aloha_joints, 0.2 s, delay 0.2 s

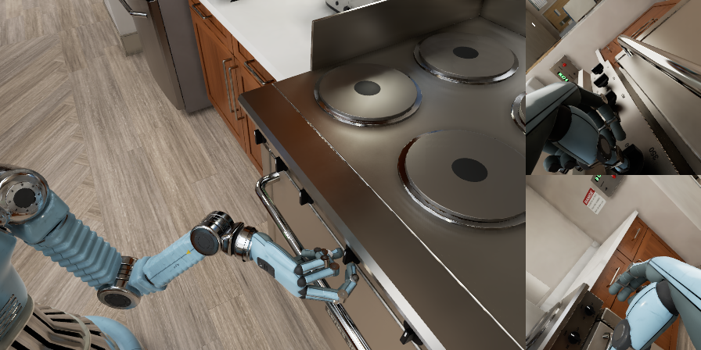R joints 30 20 12 141 30 -64 92, 594 -123 904, 37 93 -4, 93 -37 -5, 108, tips 16 23 126, 25 155 127, 7 155 127, -11 156 122, -28 156 103. L joints 37 4 28 117 -152 48 66, 705 301 819, 71 71 0, -71 71 0, 21, tips 17 -71 128, 25 -108 127, 7 -109 127, -9 -63 72, -20 -61 62. Torso joints 158. Camera 720 -62 1431, -26 63 -73, 94 32 -6
[0.642, 0.070, 0.488, 2.049, -2.653, 0.837, 1.148, 0.19, 0.017, -0.071, 0.128, 0.025, -0.108, 0.127, 0.007, -0.109, 0.127, -0.009, -0.063, 0.072, -0.020, -0.061, 0.062, 0.520, 0.342, 0.205, 2.467, 0.524, -1.115, 1.612, 1.00, 0.016, 0.023, 0.126, 0.025, 0.155, 0.127, 0.007, 0.155, 0.127, -0.011, 0.156, 0.122, -0.028, 0.156, 0.103, 0.158]

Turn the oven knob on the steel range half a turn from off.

[0.654, 0.099, 0.495, 2.014, -2.632, 0.824, 1.147, 0.21, 0.016, -0.070, 0.128, 0.026, -0.108, 0.127, 0.007, -0.109, 0.127, -0.009, -0.063, 0.072, -0.020, -0.061, 0.062, 0.521, 0.341, 0.204, 2.467, 0.523, -1.116, 1.612, 1.00, 0.016, 0.023, 0.126, 0.025, 0.155, 0.127, 0.007, 0.155, 0.127, -0.011, 0.156, 0.122, -0.028, 0.156, 0.103, 0.157]
